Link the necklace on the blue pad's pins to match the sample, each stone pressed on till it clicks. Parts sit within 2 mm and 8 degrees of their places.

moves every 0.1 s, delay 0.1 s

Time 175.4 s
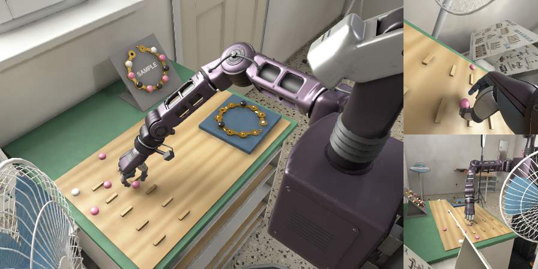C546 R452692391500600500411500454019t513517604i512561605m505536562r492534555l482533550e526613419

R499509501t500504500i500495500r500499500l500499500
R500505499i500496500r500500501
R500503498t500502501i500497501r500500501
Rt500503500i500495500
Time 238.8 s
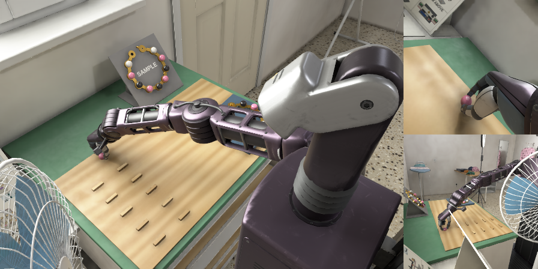C546 R421695419500600500416500554009t513524604i513554605m506537559r492534553l482533548e503631389

R516471507e522476529
R528480513i501490497m500500497r500500498l500500498e531480533
R540491519
R549496524
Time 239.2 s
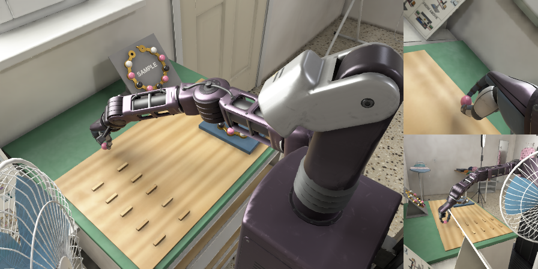C546 R428685423500600500416500554009t512523604i513553605m506537556r492534550l482533545e515621403

R554498527m500500498r500501498l500501498
R556499528e552493527
R556499528e554493521
R556500527t502513496m500501499r500501499l500501499e551494517
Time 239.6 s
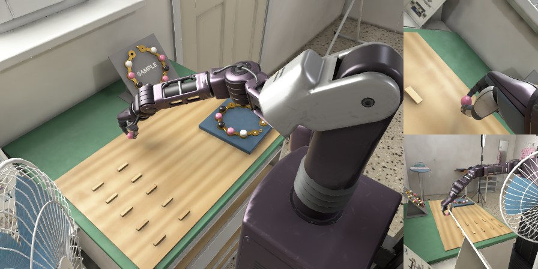C546 R446684433500600500416500554009t512523604i513553605m506537554r492534548l482534544e530620413

R556500527e549495513
R556501528500500500500e549496509
R556499528e547495506
R556499528
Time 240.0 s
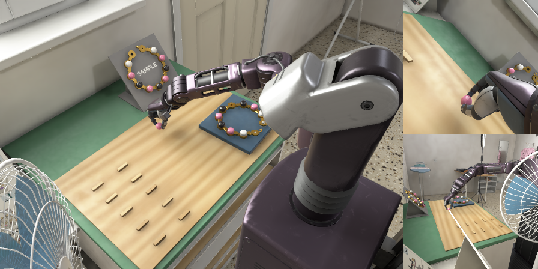C546 R468685444500600500416500554009t513524604i513554605m506538553r492535547l482535543e550618418

R556499527
R556499528
R556500528
R555500528
